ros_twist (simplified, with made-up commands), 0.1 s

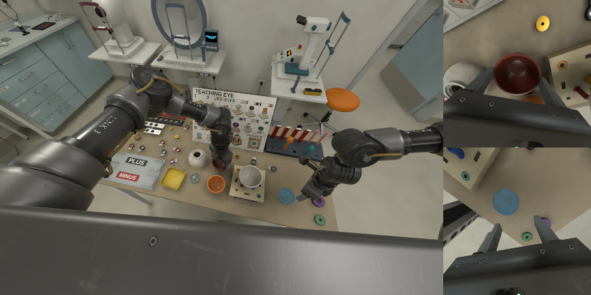R 320 -315 982, 0 0 -100, 75 -66 0, 68. L 473 35 907, 0 0 -100, -67 -75 -1, 92. Base. Camera 120 5 1579, 54 4 -84, 7 -100 0

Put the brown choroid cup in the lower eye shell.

right_twist: {linear: {x: 0.000, y: 0.000, z: 0.000}, angular: {x: 0.00, y: 0.00, z: 0.00}}
right_gripper: {position: 0.068}
left_twist: {linear: {x: -0.009, y: -0.019, z: 0.110}, angular: {x: 0.00, y: 0.00, z: 0.00}}
left_gripper: {position: 0.088}
cmd_vel: {linear: {x: 0.000, y: 0.000}, angular: {z: 0.00}}
